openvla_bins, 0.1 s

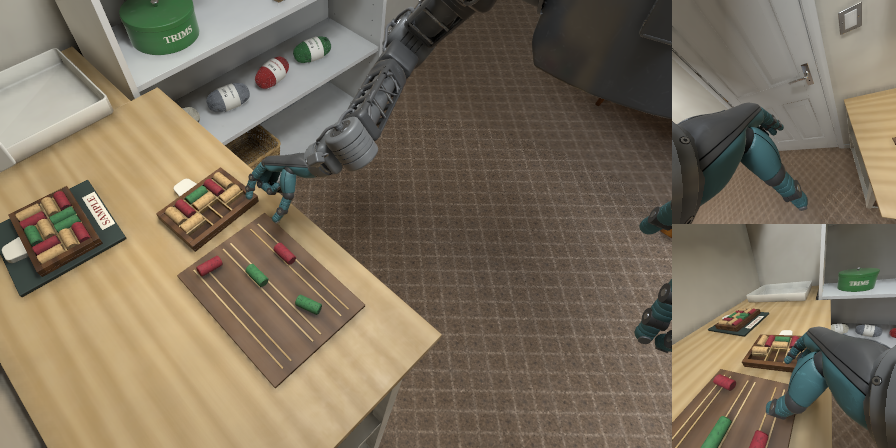R -143 -38 931, -45 82 35, -72 -57 41, 44, tips 15 6 125, 15 87 125, 6 43 74, -10 40 66. L 277 44 411, -11 56 82, 35 -75 56, 96, tips 15 12 123, 21 -106 124, 4 -106 125, -13 -107 122. Base. Camera 817, -1 -58 -82

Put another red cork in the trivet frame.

140 138 124 129 129 129 118 128 128 128 128 128 128 128 128 128 128 128 128 128 128 128 128 128 128 255 128 128 128 128 128 128 128 128 128 128 128 128 128 128 128
